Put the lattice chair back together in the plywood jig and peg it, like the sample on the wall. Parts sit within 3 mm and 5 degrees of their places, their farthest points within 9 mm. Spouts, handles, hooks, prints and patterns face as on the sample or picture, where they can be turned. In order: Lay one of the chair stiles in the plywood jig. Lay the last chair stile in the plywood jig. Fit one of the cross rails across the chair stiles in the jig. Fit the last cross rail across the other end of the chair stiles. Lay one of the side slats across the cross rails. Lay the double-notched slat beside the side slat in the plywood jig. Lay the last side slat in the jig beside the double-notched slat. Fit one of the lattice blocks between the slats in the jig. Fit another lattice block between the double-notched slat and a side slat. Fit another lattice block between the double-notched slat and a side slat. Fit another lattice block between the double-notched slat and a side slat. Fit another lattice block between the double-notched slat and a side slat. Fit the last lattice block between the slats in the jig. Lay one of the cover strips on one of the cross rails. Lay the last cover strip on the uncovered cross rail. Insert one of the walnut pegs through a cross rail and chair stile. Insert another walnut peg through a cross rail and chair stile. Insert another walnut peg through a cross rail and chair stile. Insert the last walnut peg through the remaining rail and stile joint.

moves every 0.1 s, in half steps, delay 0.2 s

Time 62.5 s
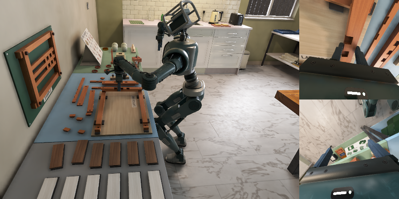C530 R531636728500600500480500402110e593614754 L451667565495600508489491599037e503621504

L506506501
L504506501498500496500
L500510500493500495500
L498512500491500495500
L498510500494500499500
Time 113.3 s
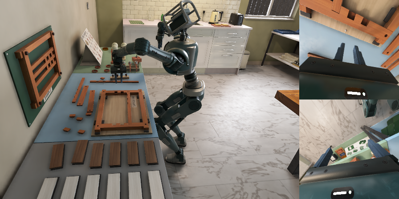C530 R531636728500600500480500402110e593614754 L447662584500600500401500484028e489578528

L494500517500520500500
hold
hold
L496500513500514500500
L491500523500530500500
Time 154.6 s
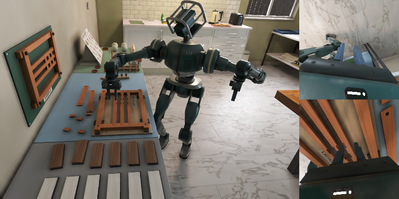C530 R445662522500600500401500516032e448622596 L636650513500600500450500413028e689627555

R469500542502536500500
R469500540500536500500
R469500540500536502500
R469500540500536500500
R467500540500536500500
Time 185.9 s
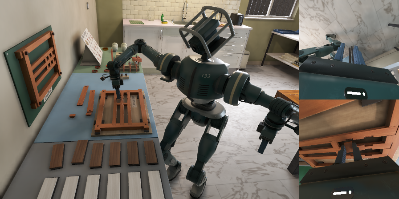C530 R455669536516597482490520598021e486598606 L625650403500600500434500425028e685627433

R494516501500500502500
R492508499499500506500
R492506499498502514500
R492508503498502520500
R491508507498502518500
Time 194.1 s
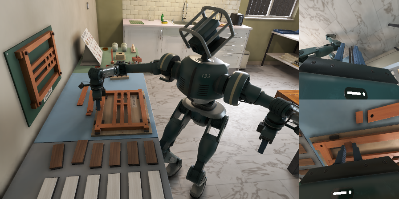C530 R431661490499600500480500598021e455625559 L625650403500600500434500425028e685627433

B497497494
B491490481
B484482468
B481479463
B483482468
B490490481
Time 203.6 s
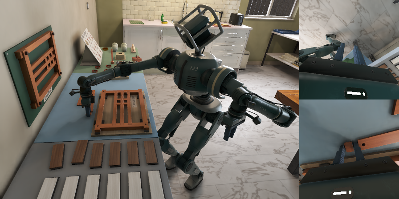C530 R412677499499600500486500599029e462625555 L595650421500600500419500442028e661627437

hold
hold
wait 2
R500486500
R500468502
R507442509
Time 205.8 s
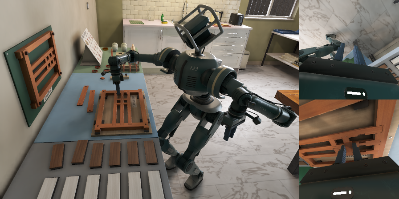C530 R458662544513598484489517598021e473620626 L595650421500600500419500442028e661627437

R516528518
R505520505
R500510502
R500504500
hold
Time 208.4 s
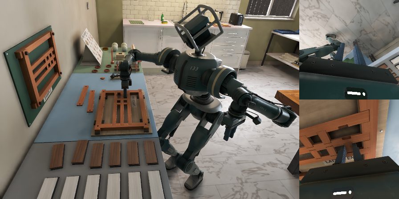C530 R464673551500600500489500599021e473622626 L595650421500600500419500442028e661628437

hold
R502504500500498500510
R502504500500498500508
hold
hold
hold
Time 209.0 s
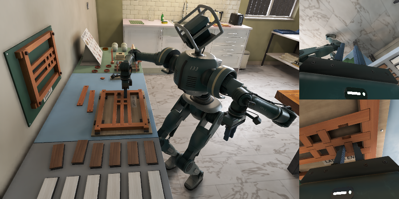C530 R464673551500600500488500599029e473622626 L595650421500600500419500441028e661627437

hold
R502486500
R500468502500502500500
R490452513500504500500
R478446531500506500503
R462464553500508500500
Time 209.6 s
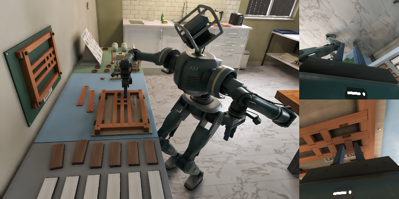C530 R463666553500600500490500599029e474621627 L595650421500600500419500442028e661627437

R449486573500510500500
R442498582500510500500
R440500584500510500500
R442500584500512500500
R440500586502512500500
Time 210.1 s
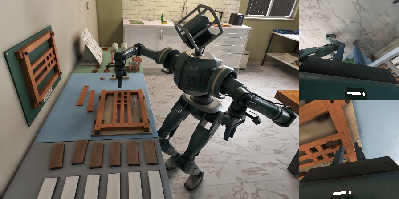C530 R450662572500600499498501600032e484611639 L595650421500600500419500442028e661627437

R440500586502512500500
R440500584500510502500
R442500584500510502500
R442500584500512502500
R442500584500512500500
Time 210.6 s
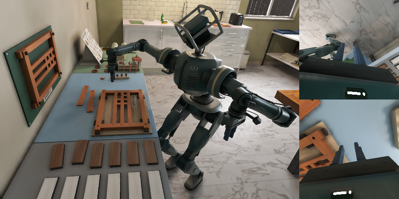C530 R434662595500600499509501600032e491606643 L595650421500600500419500442028e661627437

R440500586502512500500
R440500584502510500500
R442502582500510502500
R444510582500512502500
R445520577500512500500
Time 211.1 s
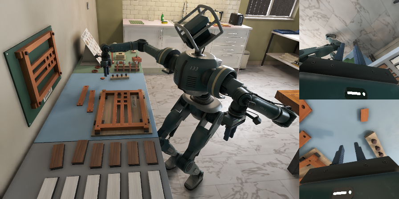C530 R417662618500600499520501598032e489607642 L595650421500600500419500442028e661627437

R455540562502510500500
R469554542502508502500
R484544520
R495526505
R498512500
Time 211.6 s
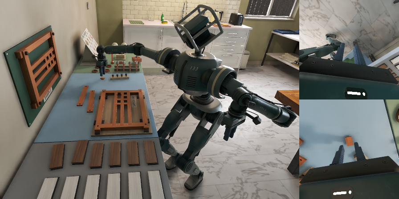C530 R407672633500600499528501596032e482614637 L595650421500600500419500441028e661627437

hold
hold
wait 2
R500502498
R500504498500500498500
R500512498
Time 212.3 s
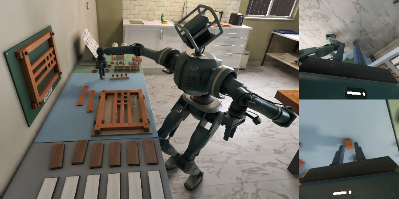C530 R407674633500600500528500596032e482614637 L595650421500600500419500442028e661627437

R500520500
R500520500
R500514498
R500508498
hold
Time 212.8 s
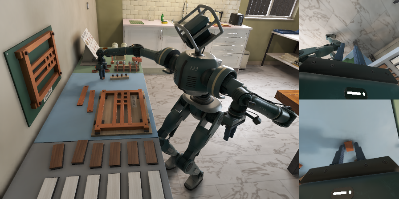C530 R407678633500600500528500596032e481615636 L595650421500600500419500442028e661627437

hold
R500500502500500500480
hold
hold
hold
hold
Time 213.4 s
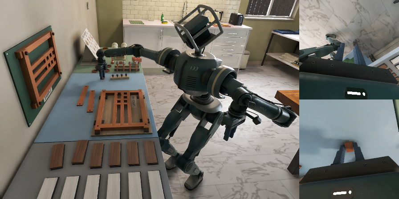C530 R407678633500600500528500596022e481615636 L595650421500600500419500442028e661627437

hold
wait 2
R500484500
R501464496
R508436483500496500500
R518420466502492500500
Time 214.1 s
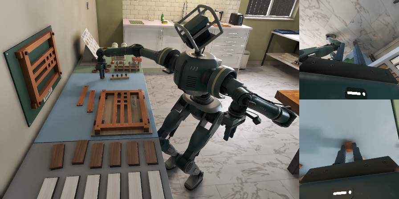C530 R407673632500600500527500596021e482614636 L595650421500600500419500442028e661627437

R533438443506490497500
R544470420505490495500
R551490407505488495500
R555498405505488495500
R555502405505488493500
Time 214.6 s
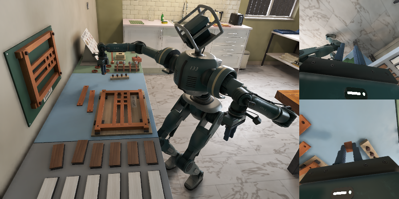C530 R416661615502600505519495598021e486610640 L595650421500600500419500442028e661627437

R554504403505488493500
R554502403505488493500
R555502405505488493500
R552502403505486493500e468522468 Le500502500
R552502403505486493500
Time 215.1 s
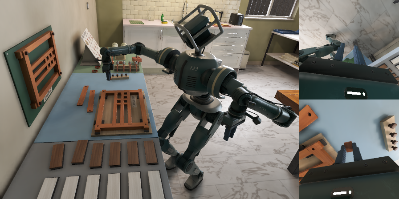C530 R433662587506599512505488599021e481614636 L595650421500600500419500442028e661627437

R552498403505488493500
R555502405505488493500
R555502407505488493500
R553504411505490493500e459516431
R541514426503490494500e469502443
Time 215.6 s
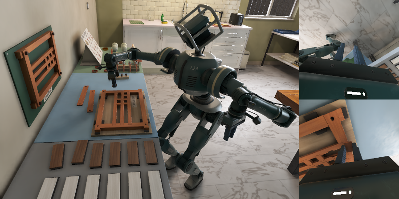C530 R446662563509598518494483598021e470622621 L595650421500600500419500442028e660628437

R530524446501490496500e479496460
R516528470e489496479
R505522489e497498494
R500512500e500496500
Re500496502
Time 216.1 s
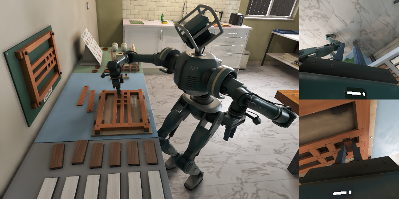C530 R453667550511597521487481597021e465621612 L595650421500600500419500442028e660628437

hold
hold
hold
hold
R500512502
R500522502
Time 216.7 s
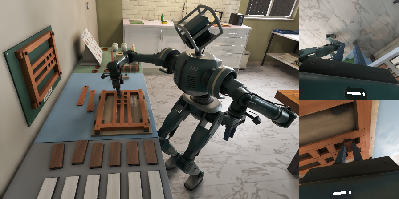C530 R453667551511597520487481597021e465621612 L595650421500600500419500442028e660628436

R498518500
R492508499499500504500
R492508497498498514500
R496510497498498520500
R497506494498498516500
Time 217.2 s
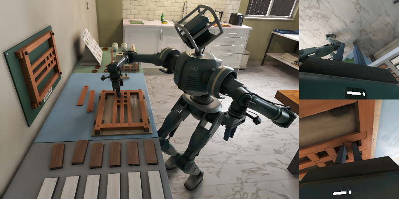C530 R452671551506598520487481597021e465622613 L595650421500600500419500442028e660628436

R497506490497498510500
R497508494
R497510494494500501500
R496514499484500498500
R494518499471500497500
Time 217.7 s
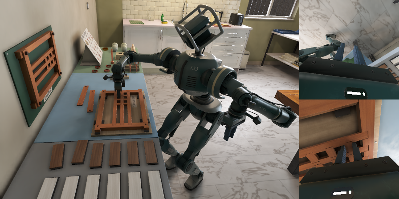C530 R453672550498598518488482598021e466622614 L595650421499600500419500442028e660628436

R494522501473500497500
R494522503484500500500
R499514504494500501500
R504506503
hold
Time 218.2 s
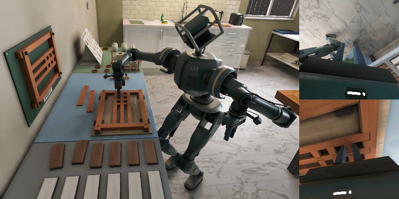C530 R453673550500600500488500599021e471620623 L595650421499600500419500441028e660628437

hold
hold
R502506502500500498510
R502506502500500498508
hold
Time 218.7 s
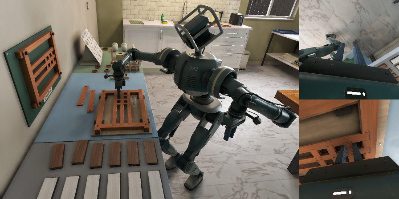C530 R453673550499600500488500599021e471620623 L595650421500600500419500441028e660628436

hold
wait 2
R500484500
R498466500500502500500
R490454501500510500500
R478454503500520500515
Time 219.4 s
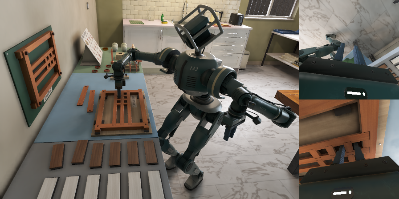C530 R453671550500600500488500599029e471619623 L595650421500600500419500442028e660628436

R464470504500528500500
R453490508500534500500
R445500509500536500500
R442500507500536500500
R444500507500536500500
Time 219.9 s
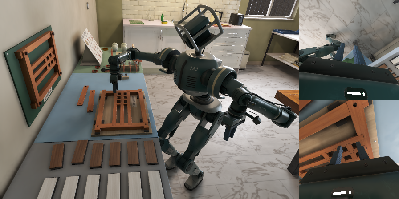C530 R444663552500600500512500599044e470619621 L595650421500600500419500442028e660628436

R445502509500536500500
R443502509502536502500
R444500507502536502500
R444500507500536500500
R445502509500536500500
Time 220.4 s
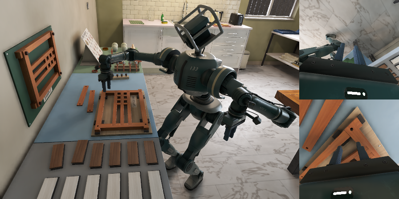C530 R428663554500600500545500589044e467620616 L595650421500600500419500442028e660628436

R445502509500536502500
R444500507500534502500
R444500507500534500500
R445502509500536500500
R445502509500536502500
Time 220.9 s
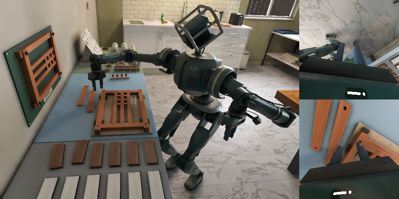C530 R411663556500600501575500566044e463620609 L595650421500600500419500442028e660628436

R444502507500536502500
R444502507500536502500
R446502507500536500500
R446506507500536500500
R448518506500534502500
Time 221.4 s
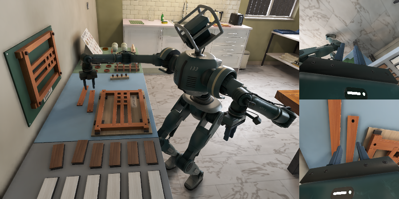C530 R397663558499600500592500540044e459619597 L595650421500600500419500442028e660628436

R459536507500530502500
R472550505502524500500
R486544504502514500500
R494528501
R498514500
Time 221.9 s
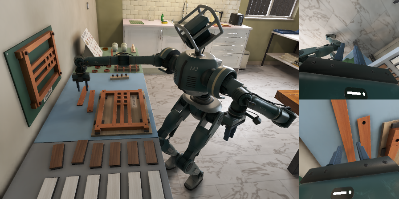C530 R386672559500600501599500513044e458620583 L595650421500600500419500442028e660628436

hold
R500500500
hold
hold
hold
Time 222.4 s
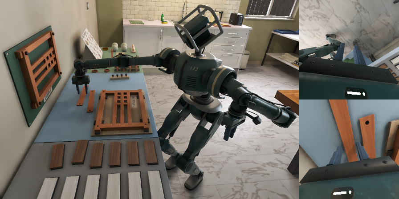C530 R386674560499600501599501513044e458621582 L595650421500600500419500442028e660628436

R500504500500502502500
R500510500
R500516502
R500518500
R500514500
hold
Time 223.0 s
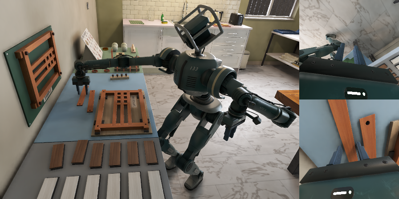C530 R386676560498600501599501512044e458622583 L595650421500600500419500442028e660628436

hold
R500498500500500500480
hold
R500500500
hold
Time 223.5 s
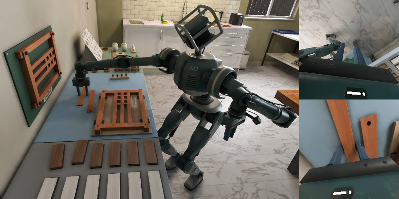C530 R386678560498600501599501512035e458622583 L595650421500600500419500442028e660628436

hold
hold
R500486500
R500466498
R505434493498496500500
R514414482498488500500
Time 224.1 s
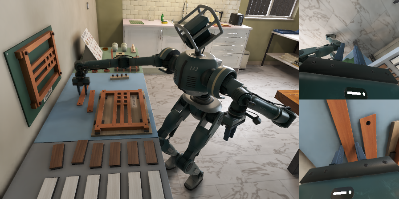C530 R386674560498600501599501512034e458621584 L595650421500600500419500442028e660628436

R533430460500476500500
R553460439502468500500
R563484426500464500500
R569494421498462498500
R571500419500462498500
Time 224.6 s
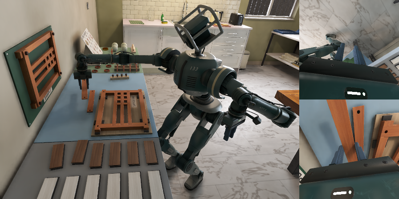C530 R397660547498600501594502534034e458618590 L595650421500600500419500442028e660628436

R571500419500464498500
R571500421500464498500
R569500421500464500500
R569500419500462500500
R571498419500462498500
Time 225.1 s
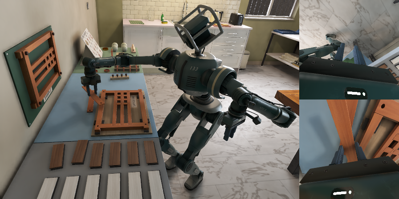C530 R416660525498600500576501565034e458621586 L595650421500600500419500442028e660628436

R571498421500464498500
R569498421500464500500e502498451
R569500419500464500500e504494447
R571500419498464500500
R571500421498464500500
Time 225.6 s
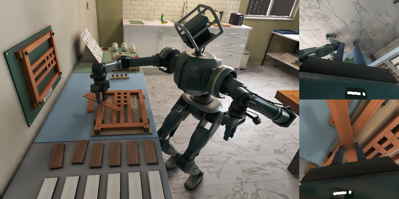C530 R437660501498600500546500589034e458621573 L595650421500600500419500442028e661627437

R571498421500462500500
R571500421500462500500
R569500419500464498500
R569500421500464498500
R567506425500464500500
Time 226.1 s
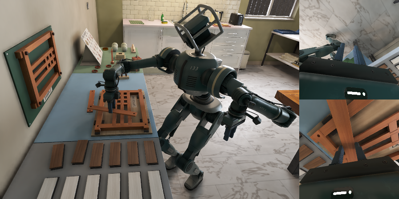C530 R457660478499600500512500599034e462620554 L595650421500600500419500442028e660628437

R555524439498468500500
R537538457498474500500
R519538477500486500500
R507526491500496500500
R502512500
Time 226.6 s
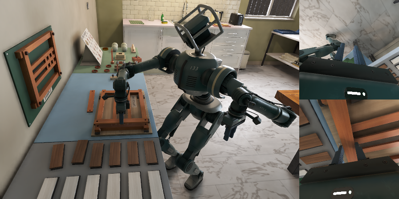C530 R467667466499600500489500599034e469622541 L595650421500600500419500442028e660628437

R500504502
hold
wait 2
R498504500
R496508502498500502500
R498508502
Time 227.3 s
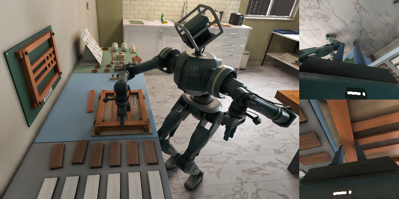C530 R468668466499600500489500599034e469623541 L595650421500600500419500442028e660628437

R500506500
hold
hold
hold
hold
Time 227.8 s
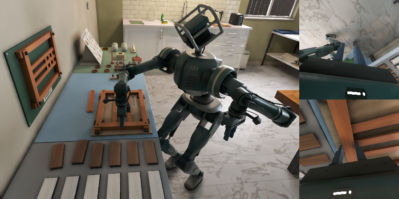C530 R467670466498600499488500599034e468624541 L595650421500600500419500442028e660628437

hold
R500500500500500500510
R500500500500500500508
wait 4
R498484500
R497470504500502500500
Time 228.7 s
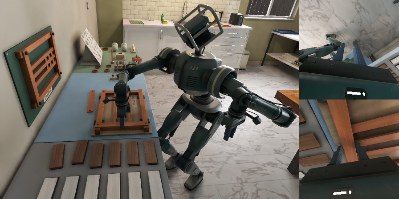C530 R467670466498600499488500599042e468624541 L595650421500600500419500442028e660628437

R488466516500512500500
R475472529500522500503
R460482547500530500500
R449492561500536500500
R444500567500538500500
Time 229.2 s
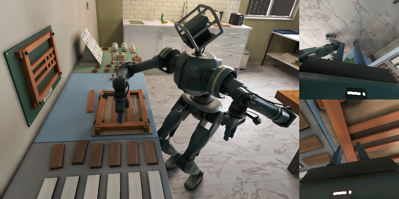C530 R463663471498600499500501600045e465621547 L595650421500600500419500442028e660628437

R444502567500538498500
R444500567500536498500
R442500570502536500500
R444502569502538500500
R444500567500538500500
